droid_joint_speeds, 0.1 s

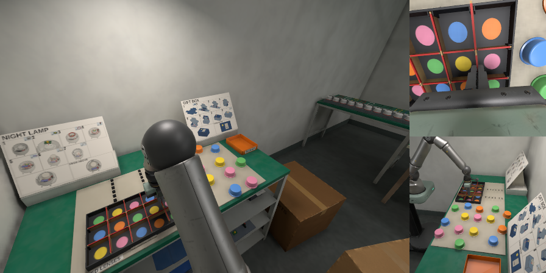R joints -7 31 -7 108 6 37 -2, 547 14 62, 7 0 -100, -1 -100 0, 2. Torso joints 473. Base. Camera 9 103 708, 73 -45 -52, -52 -85 0

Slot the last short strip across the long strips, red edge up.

[0.02, 0.11, 0.01, -0.07, 0.02, 0.07, 0.00, 1.00, 0.000, 0.000, 0.000, 0.00]
